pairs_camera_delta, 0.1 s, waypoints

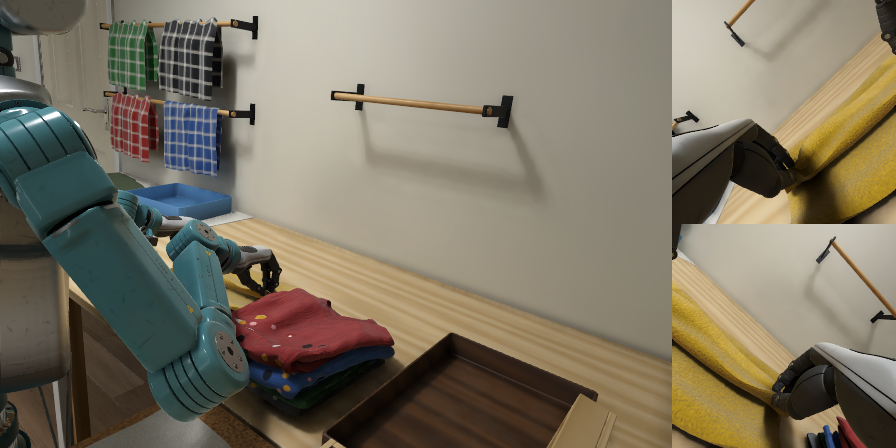R -151 135 965, 19 81 55, 65 -53 55, 0, tips 15 42 123, 22 56 125, 5 54 125. L -333 78 1102, 17 81 56, -61 53 -59, 2, tips 15 -41 123, 20 -57 125, 4 -57 125. Base. Camera 462, 8 -96 -28

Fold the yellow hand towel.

R: position x=+0 y=+2 z=+1 rotation rx=-3.5 ry=-1.2 rz=+2.8 thumb thumb_x=+1 thumb_y=+11 thumb_z=-4 index index_x=-1 index_y=-11 index_z=-4 middle middle_x=+0 middle_y=-4 middle_z=-2 | L: position x=+0 y=+2 z=+1 rotation rx=-3.6 ry=-1.1 rz=+2.4 grip=-2 thumb thumb_x=+1 thumb_y=-10 thumb_z=-3 index index_x=+0 index_y=+10 index_z=-4 middle middle_x=+0 middle_y=+4 middle_z=-2 | base forward=+0 left=+0 turn_left=+0.0
